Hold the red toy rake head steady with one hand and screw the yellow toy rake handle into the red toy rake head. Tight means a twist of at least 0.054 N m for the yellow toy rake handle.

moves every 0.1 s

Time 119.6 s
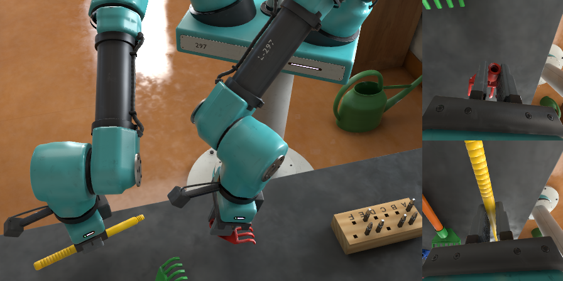C547 R445681361502600502450499587013 L502679368475597498487499599017

R505488503505514496500 L499491502502505513500
R505486503506516495500 L498490502502506515500
R506485503506517495500 L498489502502506516500
R506485503506518496500 L498488503502506516500
R506485504506518496500 L499488503502507516500
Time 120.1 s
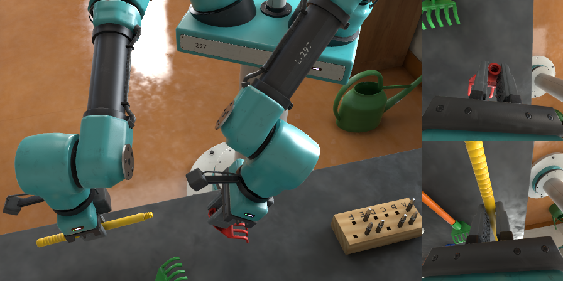C547 R449673363512599511481492598013 L501673369448585504499494600017

R506485503506517495500 L499489503502507517500
R505485503506517495500 L499489503502506517500
R506486503506517495500 L499489504502506516500
R506485503506517495500 L500490506502507516500
R506484503506517495500 L501491508502507517500
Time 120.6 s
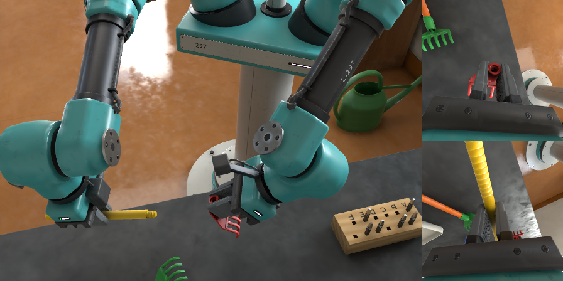C547 R452665364525596515512481597013 L501667372426566514514494599017

R506485503506517495500 L502492508502506517500
R506485503506517495500 L502492509502506516500
R505485502506517496500 L503492509502507516500
R505484502506517496500 L503492509502507516500
R506485502506517495500 L503493507502506515500
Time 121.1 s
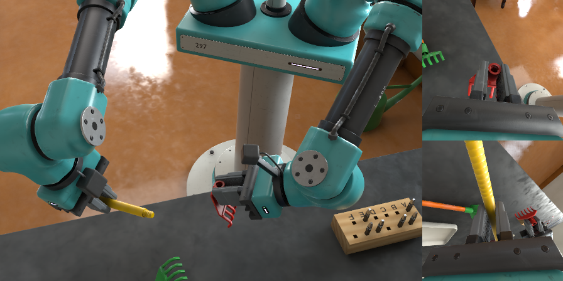C547 R455657366538591516540469586013 L502662376412541525526498596017

R506485503506517495500 L502493507502505513500
R506485503507517495500 L502495504501503509500
R506484502509516495500 L501497503501502506500
R506485502510514496500
R506486503511513496500
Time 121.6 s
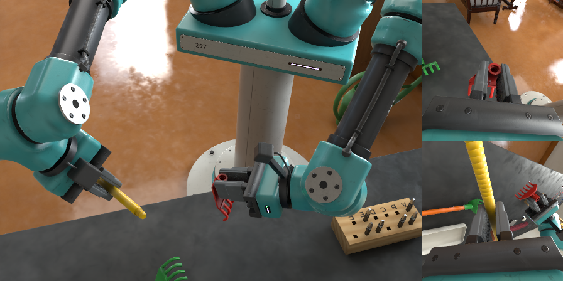C547 R458648367549585517560453565013 L502661378409530529531500595017

R507485504512514495500
R508487505513513495500
R510488506513513495500
R512490506513513495500
R512491506513513496500
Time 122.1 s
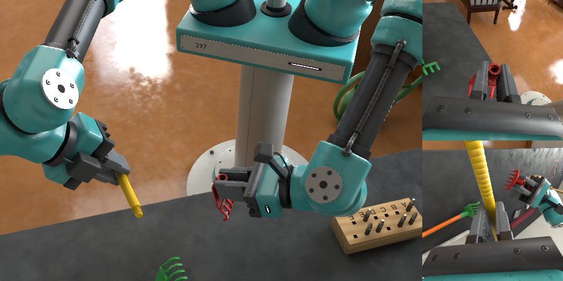C547 R463642370561576522568435535013 L502661378409530529531499595017

R513491506513513496500
R513491507513513495500
R513492507513513495500
R513492506512513496500
R513491506512513496500
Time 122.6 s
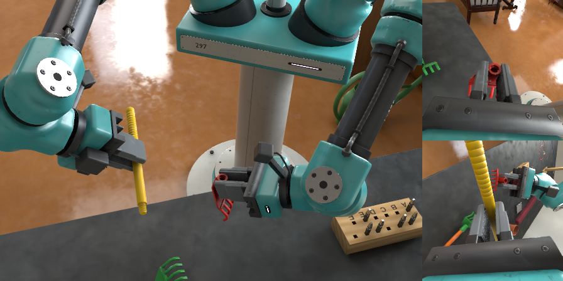C547 R471637374572566523567426501013 L502661378409530529531499595017

R513491506513513495500
R513492506513513495500
R513492506513513496500
R513491506513513496500
R513491506513512495500
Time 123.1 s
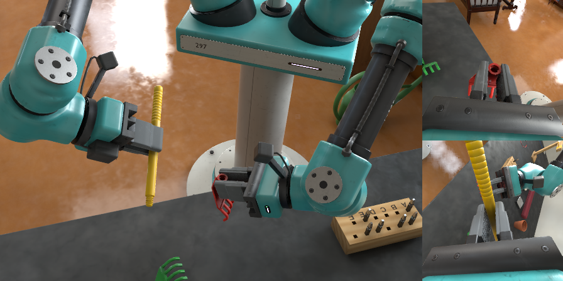C547 R478633377582554518557425467013 L502661378409530529531499595017

R512491506514511495500
R512492506515509495500
R513491507516507495500
R513491507517506495500
R513491507517505494500
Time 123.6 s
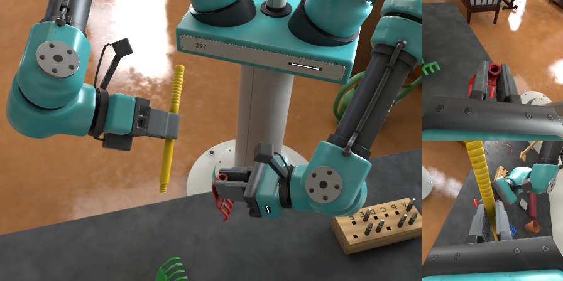C547 R485628381589541520544435438013 L502661378409530529531499595017

R513493507517505494500
R513493505517505494500
R513495503517505494500
R513497501517505494500
R513500498517505495500
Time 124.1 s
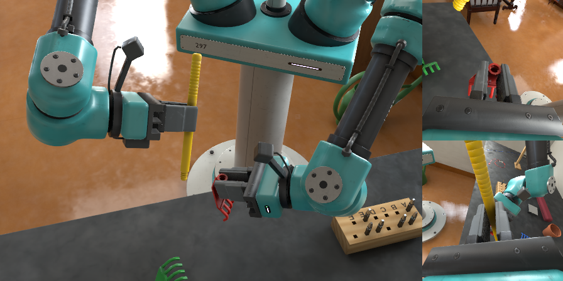C547 R492625383595525521531455416013 L502661378409530529531499595017

R514502496517505495500
R514503495517505494500
R514503495517506494500
R514504495517506494500
R514503495516505495500
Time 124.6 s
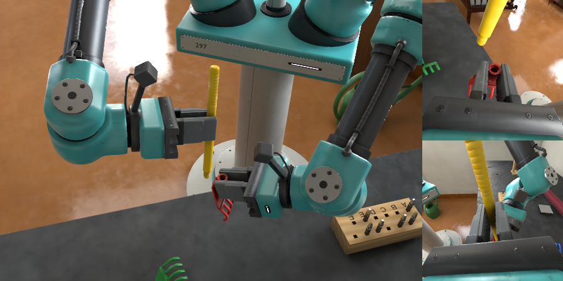C547 R500627380598508517518482403013 L502661378409530529531499595017

R512503495515505495500
R511502495513504496500
R507502497509503497500
R505501498506502498500
hold
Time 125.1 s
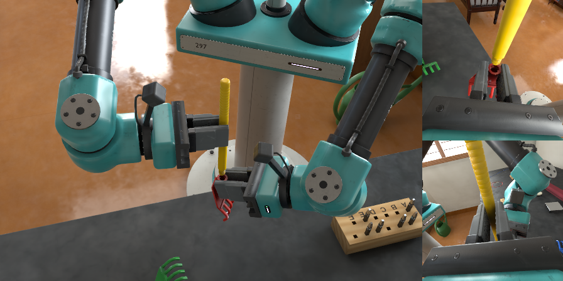C547 R504628378599500512512500401013 L502661378409530529531499595017

hold
hold
R500501500
R500502500
R500503501
R500504501
